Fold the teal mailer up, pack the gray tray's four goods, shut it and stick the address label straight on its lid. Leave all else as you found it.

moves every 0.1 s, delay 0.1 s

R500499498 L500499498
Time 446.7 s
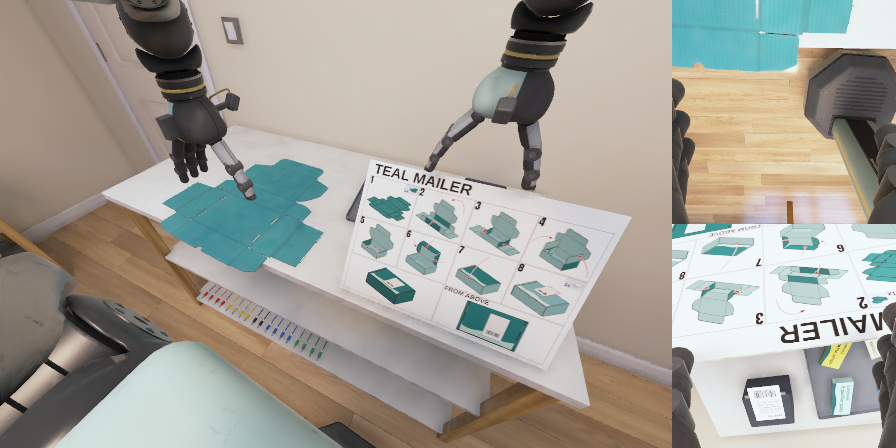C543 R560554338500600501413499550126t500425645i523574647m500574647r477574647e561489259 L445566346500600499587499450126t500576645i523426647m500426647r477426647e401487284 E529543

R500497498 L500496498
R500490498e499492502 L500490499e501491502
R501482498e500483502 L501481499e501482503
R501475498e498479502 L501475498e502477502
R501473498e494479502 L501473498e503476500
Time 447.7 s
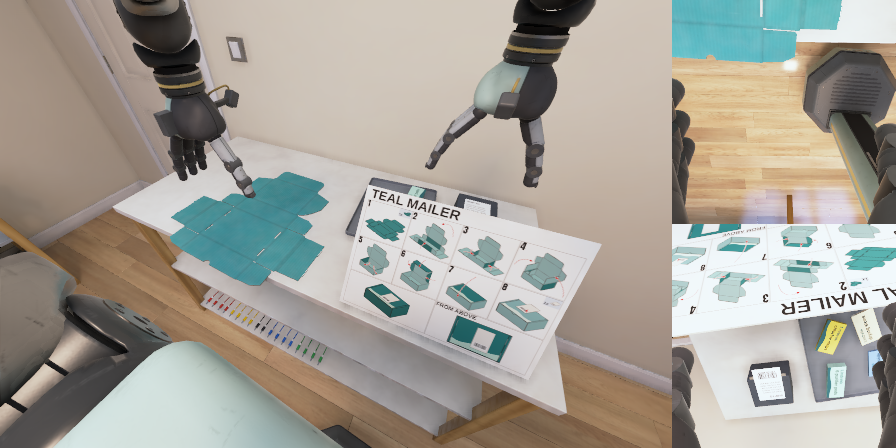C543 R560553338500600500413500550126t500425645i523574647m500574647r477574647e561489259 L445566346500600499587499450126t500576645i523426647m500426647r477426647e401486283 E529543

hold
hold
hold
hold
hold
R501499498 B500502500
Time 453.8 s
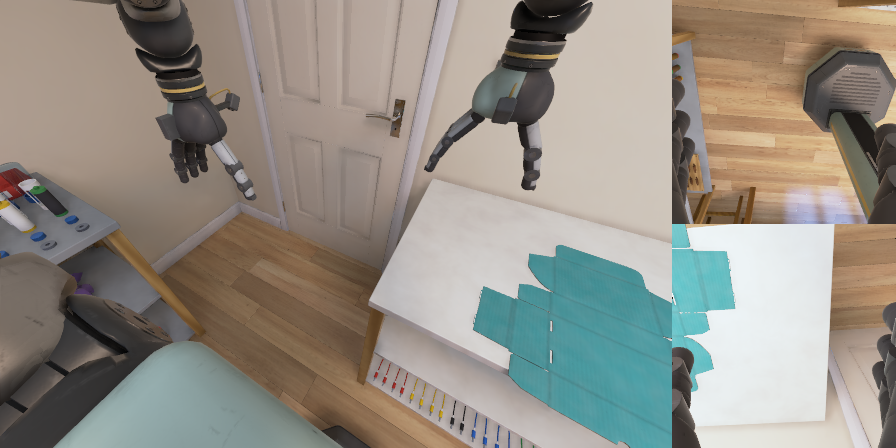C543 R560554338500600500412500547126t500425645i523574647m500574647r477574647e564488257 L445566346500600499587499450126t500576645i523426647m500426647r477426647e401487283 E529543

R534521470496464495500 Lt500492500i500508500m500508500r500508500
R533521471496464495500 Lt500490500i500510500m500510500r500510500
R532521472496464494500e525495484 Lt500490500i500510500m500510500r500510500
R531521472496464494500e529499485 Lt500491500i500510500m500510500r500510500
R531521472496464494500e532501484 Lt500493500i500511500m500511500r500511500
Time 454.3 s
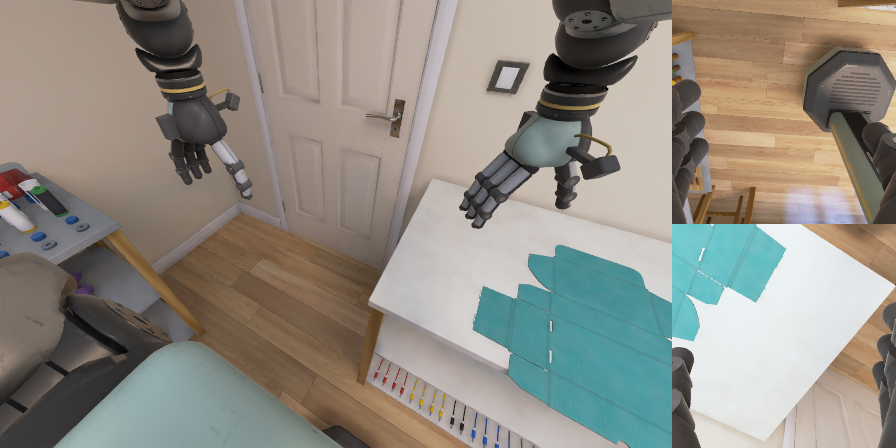C543 R578566323513599498403512481126t500425645i523574647m500574647r477574647e578484246 L445566346500600499587499450107t500564645i523439647m500439647r477439647e400487284 E529543

R532521471496464494500e531502481 Lt500494500i500511500m500511500r500511500
R532521471496464494500e533504480 Lt500494500i500511500m500511500r500511500
R532521470496463494500e536507479 Lt500493500i500511500m500511500r500511500
R532521471496463494500e535509476 Lt500492499i500511500m500511500r500511500
R532522471496464494500e536512474 Lt500491499i500505500m500505500r500505500
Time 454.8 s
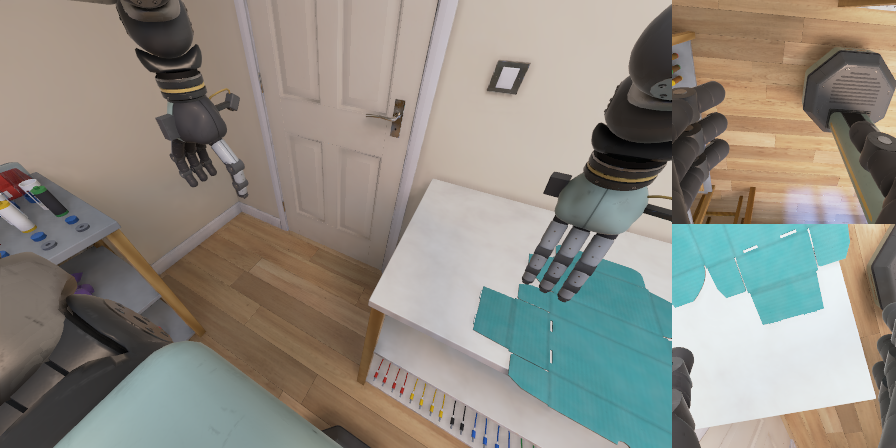C543 R595578308524597504439518423126t500425645i523574647m500574647r477574647e597486234 L445566346500600499587499450082t500555646i523455647m500455647r477455647e400487284 E529543

R532521471496464494500e537515472 Lt500490500i500505500m500505500r500505500
R532521471496463494500e540521470 Lt500490500
R532521471496464494500e538523467 Lt500499500i500501500m500501500r500501500
R532521471496464494500e539529463 Lt500496500i500504500m500504500r500504500
R532521471496463494500e536533458 Lt500500499i500501500m500501500r500501500
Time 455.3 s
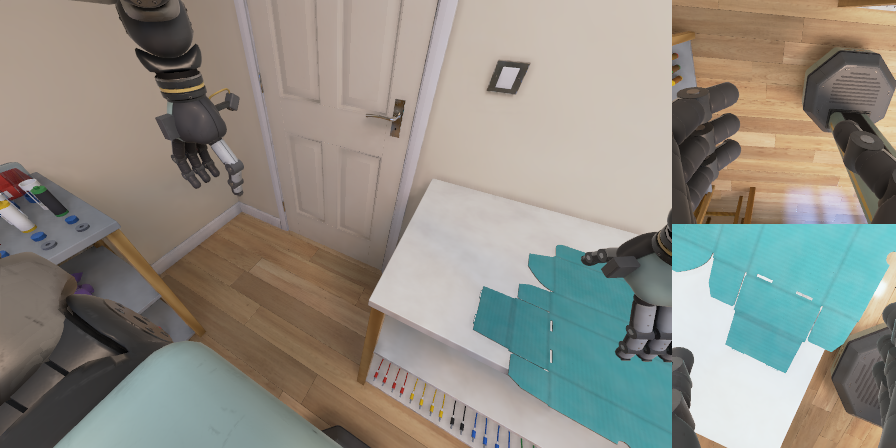C543 R613590293529594516504515401126t500425645i523574647m500574647r477574647e619498215 L445566346500600499587499450067t500545645i523461647m500461647r477461647e400487284 E529543

R532522472496464494500e534540455 Lt500496500
R532521472496464494500e530544451 Lt500495500
R531521472496463494500e526552449 Lt500494499i500503499m500503499r500503499
R531521472496463494500e521560448 Lt500487498i500507499m500507499r500507499
R530520474496466494500e513556452 Lt500498500i500499500m500499500r500499500
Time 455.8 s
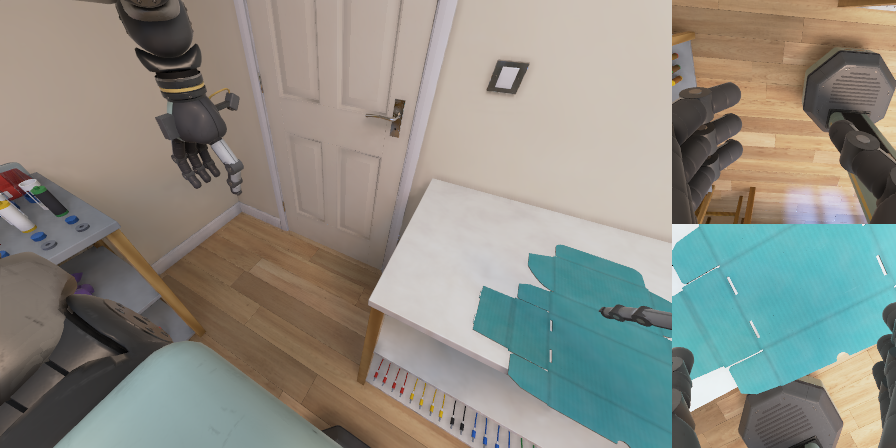C543 R630602279524593528567505426126t500425645i523574647m500574647r477574647e634525187 L445566346500600499587499450059t500540645i523464646m500464646r477464646e400487284 E529543

R519512483498479496500
Lt500504501i500496500m500496500r500496500
R499499500
hold
R499499500500500500500
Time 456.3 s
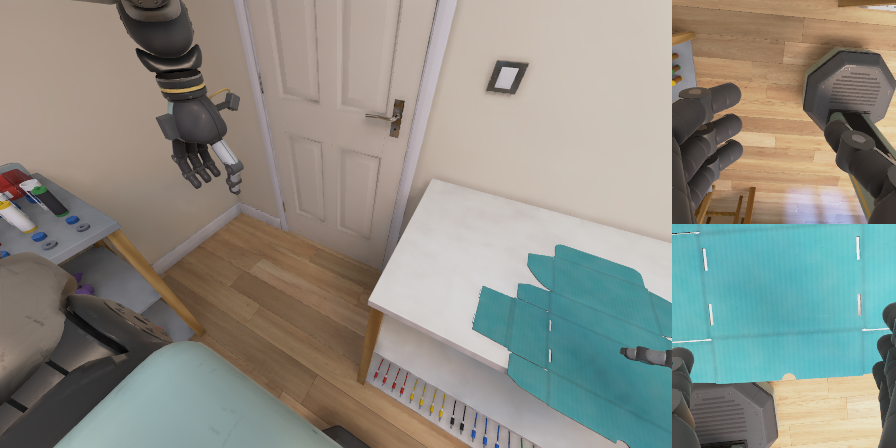C543 R637607273521593531584499445126t500425645i523574647m500574647r477574647e635533180 L445566346500600499587499450058t500538645i523462646m500462646r477462646e400487284 E529543

hold
L500498497
R499499499
L499499498
hold
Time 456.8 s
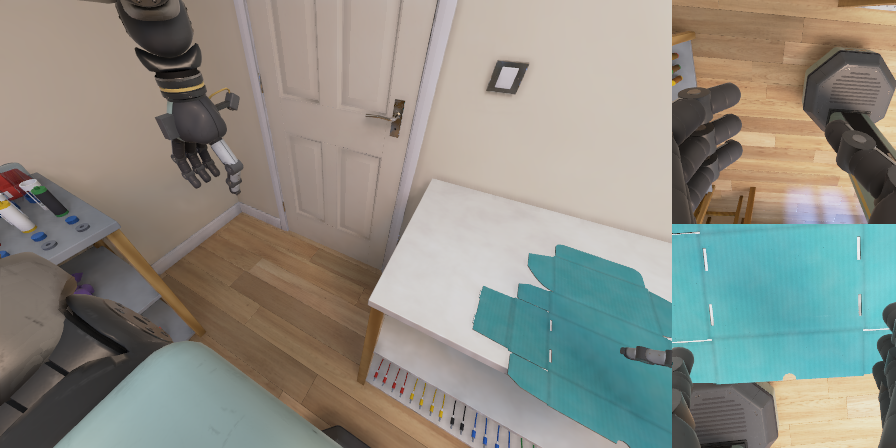C543 R637607273521593531584500445126t500425645i523574647m500574647r477574647e635533180 L445566346500600499587499450059t500539645i523462646m500462646r477462646e400487284 E529543

hold
hold
L499499500500499500500
L499500501501497499500
L498500503501495498500
L497500504501492496500
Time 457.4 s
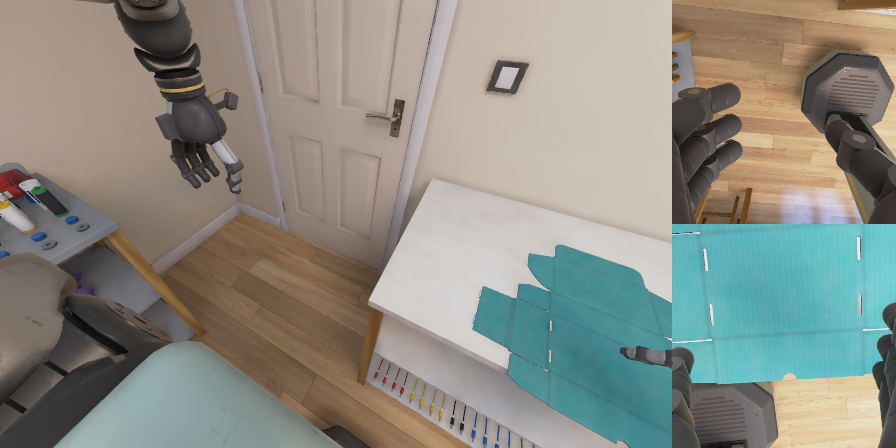C543 R637607273521593531584500445126t500425645i523574647m500574647r477574647e635533180 L445566347501600500589499454059t500539645i523462646m500462646r477462646e399487284 E529543

L497501506501489495500
L497502509502487494500
L496502511502484494500
L496503512501481492500
L496504513500479491500
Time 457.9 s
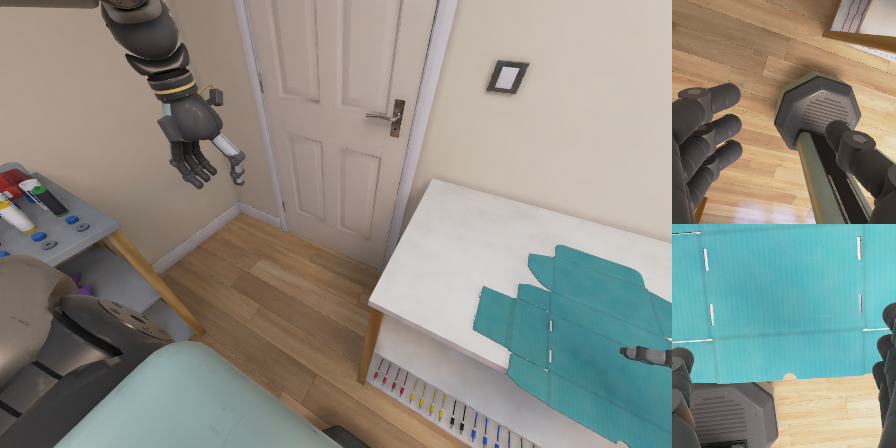C543 R637607273521593531584500445126t500425645i523574647m500574647r477574647e635533180 L444567352512599504597489479059t500539645i523462646m500462646r477462646e392494285 E529543

L496504515500476490500
L496505517499474489500
L497507518498472488500
L498509519496471487500e483527507
L499510521495470486500e484529508
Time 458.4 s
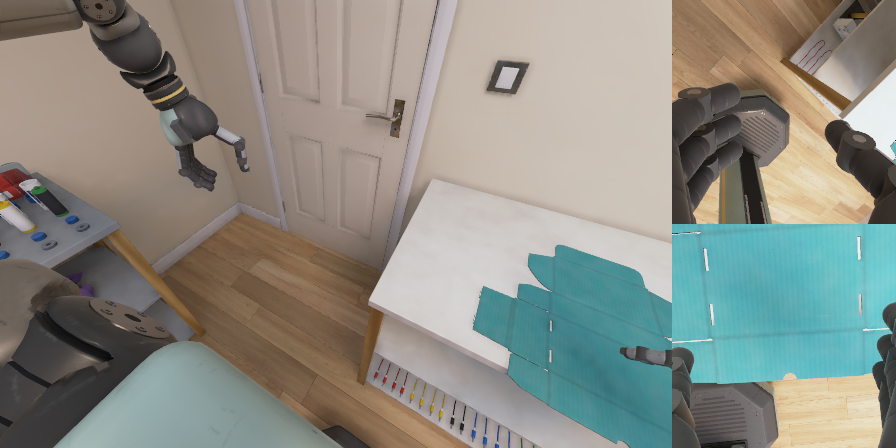C543 R637606273521593531584500445126t500425645i523574647m500574647r477574647e635533180 L443571362530595510590469529059t500539645i523462646m500462646r477462646e383508289 E529543

L501511521493469485500e485532510
L503513522491468484500
L504515523490467483500
L507516523488467483500
L511516523485468483500
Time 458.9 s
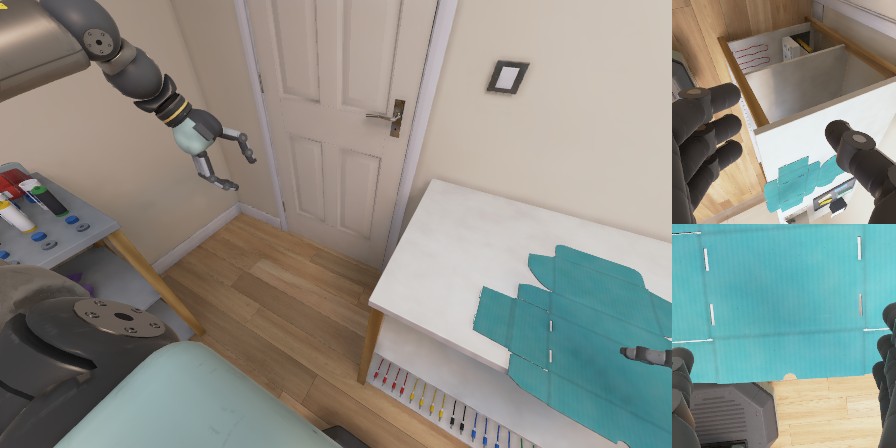C543 R637606273521593531584499445126t500425645i523574647m500574647r477574647e635533180 L446579375548586518545458579059t500539645i523462646m500462646r477462646e376527296 E529543

L515517523484468483500
L519518522483469483500e501539519
L522518522481469482500e506541522
L526518522479471482500
L529518520478473483500
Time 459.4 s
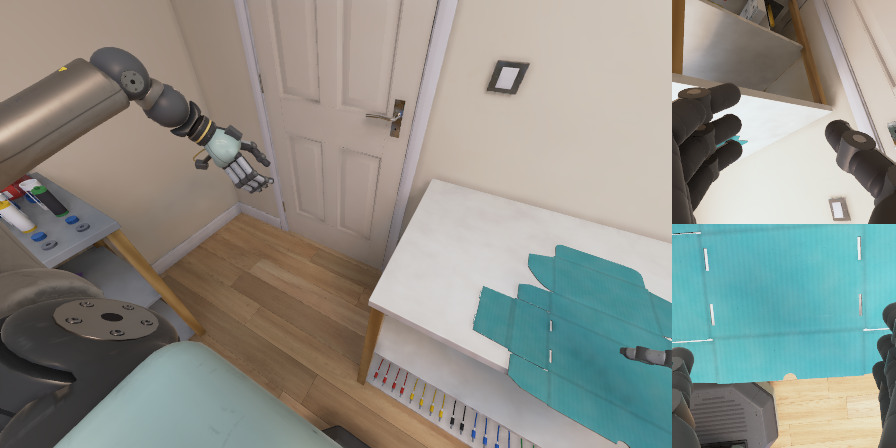C543 R637607273521593531584499445126t500425645i523574647m500574647r477574647e635533180 L457589388563575522482487597059t500539645i523462646m500462646r477462646e378548307 E529543

L532517518478474484500e514533521
L535515517477475485500e518531522
L538513515477477486500e521528523
L540512513477479487500e523525522
L541511511477480487500e523522520
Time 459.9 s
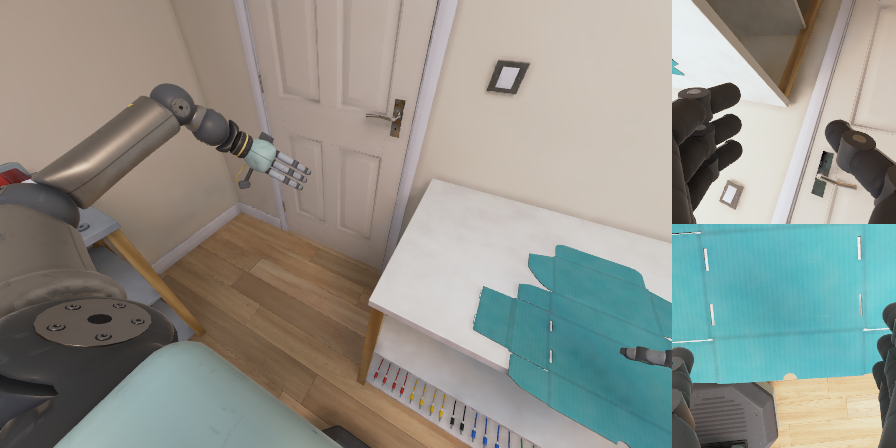C543 R637606273521593531584499445126t500425645i523574647m500574647r477574647e635533179 L477597397572566522444537574059t500539645i523462646m500462646r477462646e388564319 E529543

L543509510478481488500e525520520
L542507508479483490500e526517519
L542505506479484491500e527515518
L540503503481486492500e527514517
L538502502482487493500e526511515
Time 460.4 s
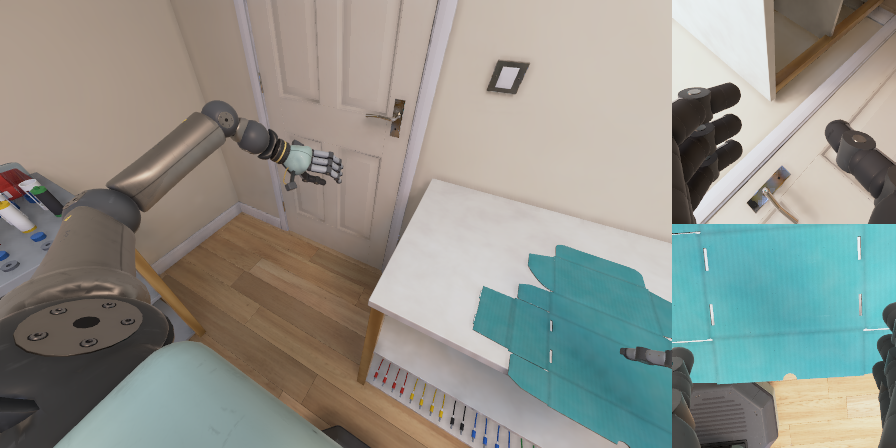C543 R637607273521593531584499445126t500425645i523574647m500574647r477574647e635533179 L500601402577560520437570533059t500539645i523462646m500462646r477462646e402573329 E529543

L535502501484489493500e524508514
L533500500486490494500e523507512
L529500498487491495500e521505511
L526498498488492496500e519504509
L522499498490494497500e517502508
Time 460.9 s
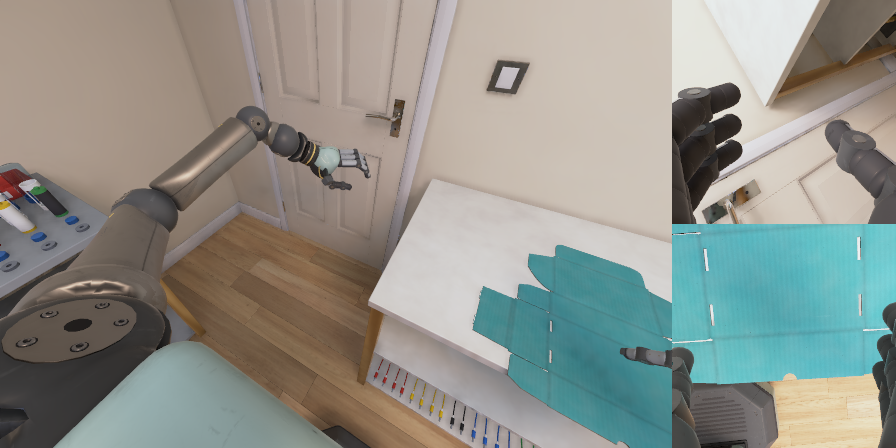C543 R637607273521593531584499445126t500425645i523574647m500574647r477574647e635534179 L518602402580558518441581500059t500539645i523462646m500462646r477462646e413576334 E529543

L518499498493495498500
L514498499495496498500
L509499498496497498500
L505499498
L501499499499500500500
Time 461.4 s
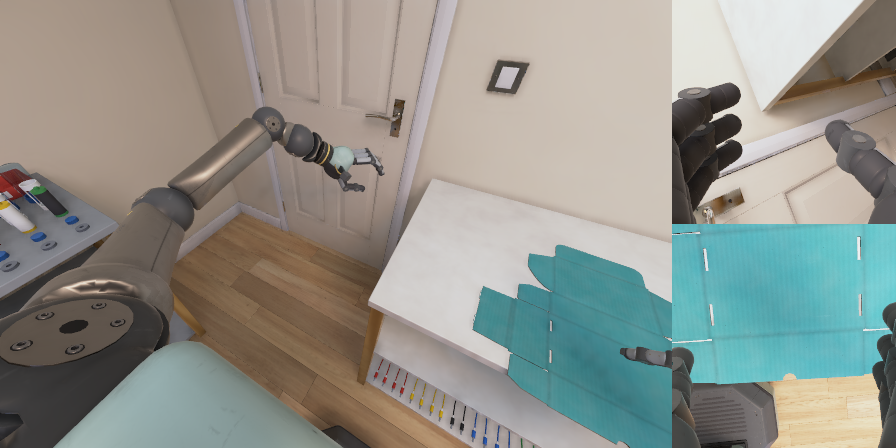C543 R637607273521593531584499445126t500425645i523574647m500574647r477574647e635534179 L525602401580557517444582488059t500539645i523462646m500462646r477462646e417578336 E529543

hold
hold
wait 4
L499499500
hold
hold
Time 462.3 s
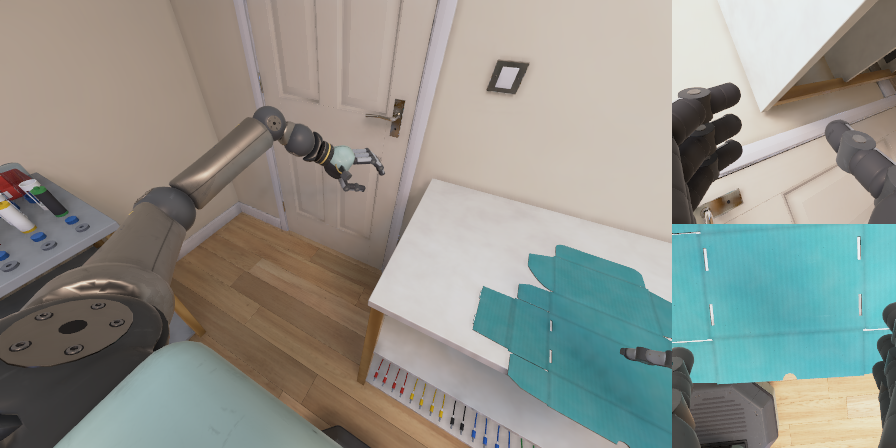C543 R637607273521593531584499445126t500425645i523574647m500574647r477574647e635534179 L525602402580558517444582488059t500539645i523462646m500462646r477462646e418577336 E529543

hold
R502521501493500504500e504499520
R505544503486500509500
R506554504483500511500 L500500500
R506552504484500510500e505504551
R503547503487500508500e504511545
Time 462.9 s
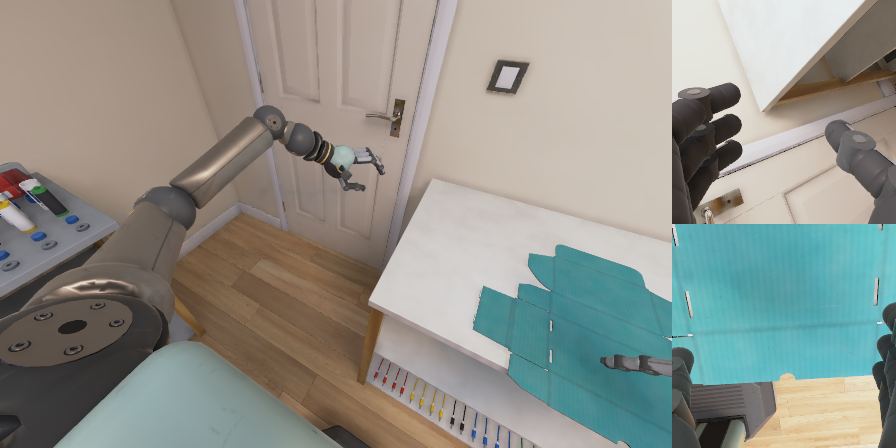C543 R639625274509599512584499446126t500425645i523574647m500574647r477574647e637533198 L525602401580558517444582488059t500539645i523462646m500462646r477462646e418577336 E529543

R502540501491500506500
R501530500495500504500
R500521499e502516510
R500510499
hold
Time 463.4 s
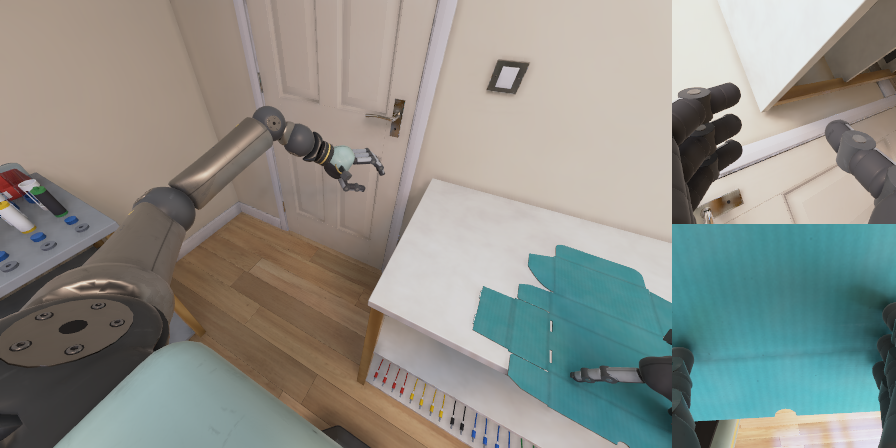C543 R640643274500600499584499446126t500424645i523574647m500574647r477574647e638540208 L525602401580558517444582488059t500539645i523462646m500462646r477462646e418577336 E529543

hold
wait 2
R500502499
R500503499
hold
R498503500
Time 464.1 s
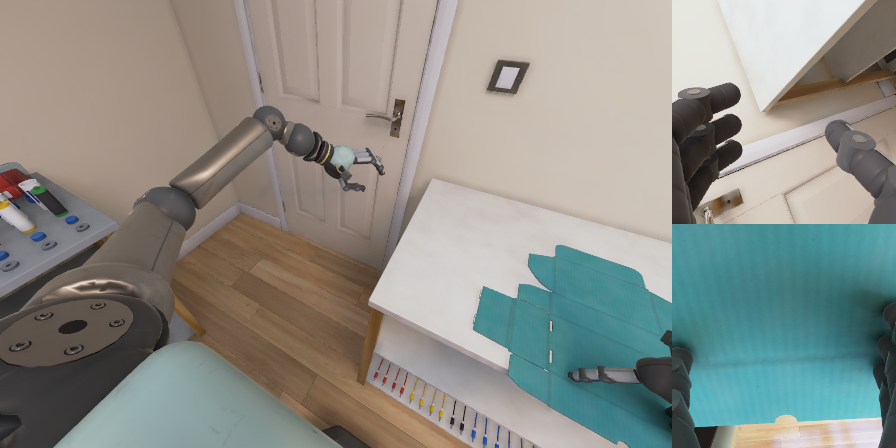C543 R640643275500600500584500446126t500424645i523574647m500574647r477574647e639540208 L525602401580557517444582488059t500539645i523462646m500462646r477462646e418577336 E529543

R487504506
R476504513
R470504517
R468504518499499499500m500498501
R468504517i500497501r500498501
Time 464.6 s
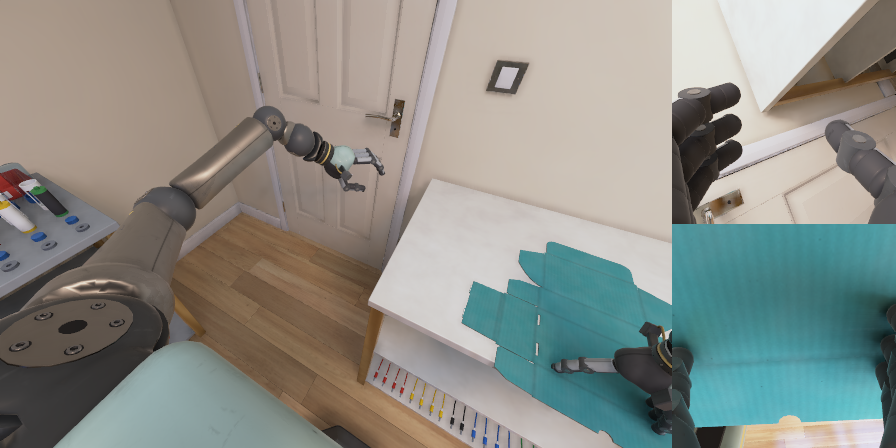C543 R630643281500600500584500445126t500424645i523576646m500576646r477576646e637540216 L525602402580558517444582488059t500539645i523462646m500462646r477462646e418577337 E529543

R469504516m500497501
R469504516500499500500i500496501r500497501
R469504517m500497501
R468504517499499499500i500496502
R468504517m500496502
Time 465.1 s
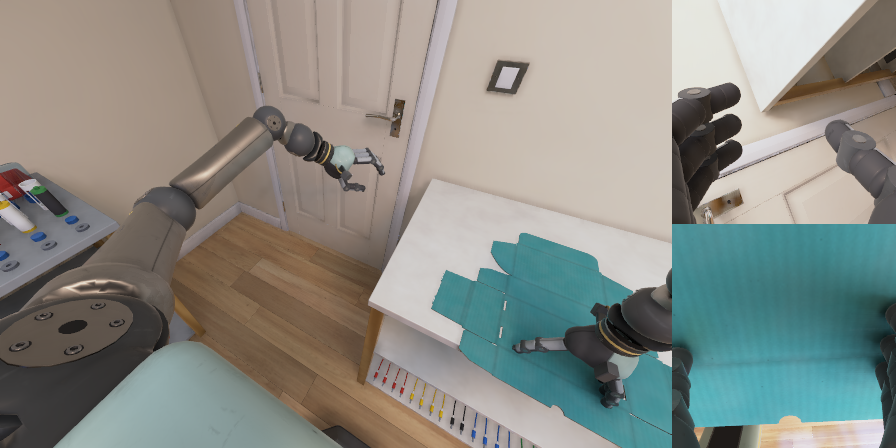C543 R615643291500600500584500446126t500424645i523575646m500575646r477575646e634540229 L525602402580558517444582488059t500539645i523462646m500462646r477462646e418577337 E529543

R468504517t500501501r500496502
R469504517500498500500
R469504517i500496502m500496502
R469504517
R469504517
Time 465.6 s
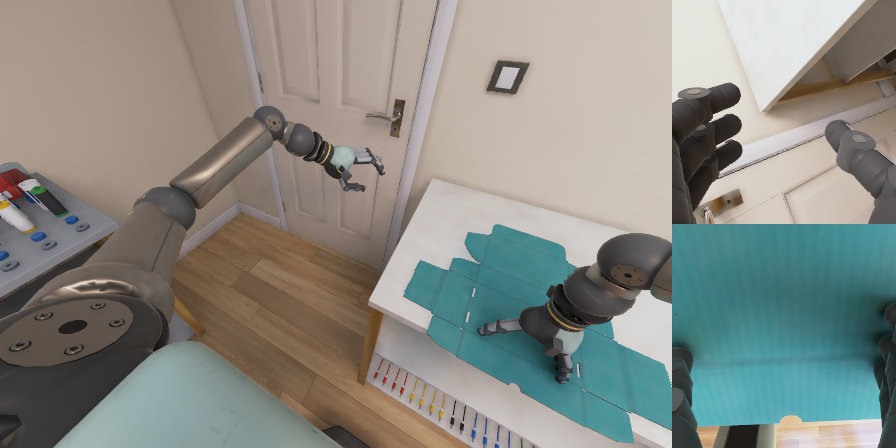C543 R599643301500600500585500448126t500424645i523575647m500575647r477574647e628540243 L525602401580558517444582488059t500539645i523462646m500462646r477462646e418577337 E529543

R469504517t500501500m500496501
R468504517499499499500i500496501
R469504517m500495501
R469504517500499500500i500496501m500496501
R469504516m500497501
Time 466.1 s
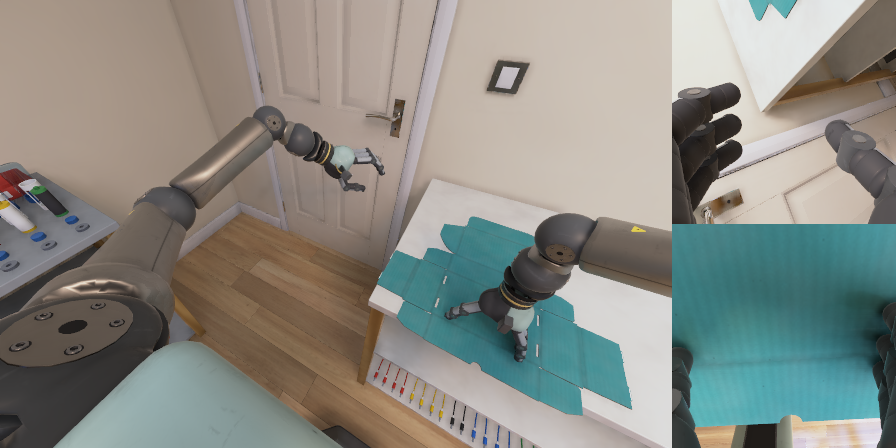C543 R583643311500600500585500448126t500424645i523574647m500573647r477574647e619542256 L525602401580558517444582488059t500539645i523462646m500462646r477462646e418577336 E529543

R469504516500499499500
R470503517
R470503517500499500500m500498501
R470504517r500497500
R469504517
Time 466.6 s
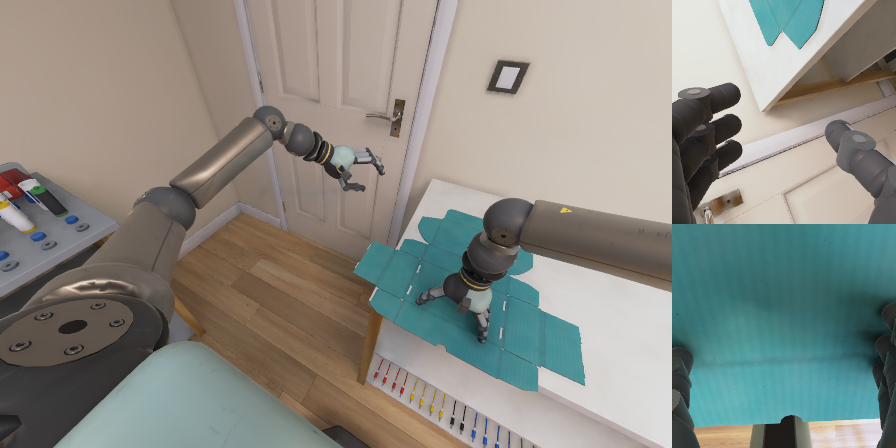C543 R567643321500600500586500449126t500425645i523573647m500573647r477574647e607543268 L525602401580558517444582488059t500539645i523462646m500462646r477462646e418577336 E529543

R472504515500499499500
R482504509m500498501
hold
R499504499r500499501
hold
